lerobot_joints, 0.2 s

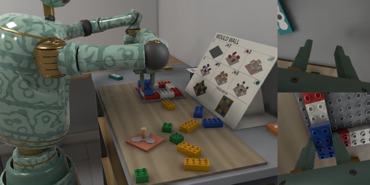R joints 106 26 -90 105 126 -110 32, 494 -77 58, -1 0 -100, 99 -14 -1, 30. L joints 106 48 -80 91 134 -124 -12, 575 284 112, 0 -1 -100, 99 -14 1, 41. Torso joints 187. Base. Camera 63 -1150 459, 32 88 -34, 93 -35 -3
{"right_j1.pos": 106.0, "right_j2.pos": 26.2, "right_j3.pos": -89.7, "right_j4.pos": 104.8, "right_j5.pos": 126.4, "right_j6.pos": -110.1, "right_j7.pos": 31.9, "right_grip.pos": 28, "left_j1.pos": 105.9, "left_j2.pos": 48.5, "left_j3.pos": -79.9, "left_j4.pos": 91.2, "left_j5.pos": 133.6, "left_j6.pos": -123.9, "left_j7.pos": -11.9, "left_grip.pos": 38, "t1.pos": 187.1, "forward.pos": 0.0, "left.pos": 0.0, "turn_left.pos": 0.0}

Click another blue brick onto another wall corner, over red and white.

{"right_j1.pos": 105.9, "right_j2.pos": 26.1, "right_j3.pos": -89.8, "right_j4.pos": 104.5, "right_j5.pos": 126.3, "right_j6.pos": -110.1, "right_j7.pos": 31.8, "right_grip.pos": 1, "left_j1.pos": 105.9, "left_j2.pos": 48.4, "left_j3.pos": -79.9, "left_j4.pos": 91.1, "left_j5.pos": 133.6, "left_j6.pos": -123.9, "left_j7.pos": -11.9, "left_grip.pos": 38, "t1.pos": 187.1, "forward.pos": -0.2, "left.pos": 0.0, "turn_left.pos": 0.0}
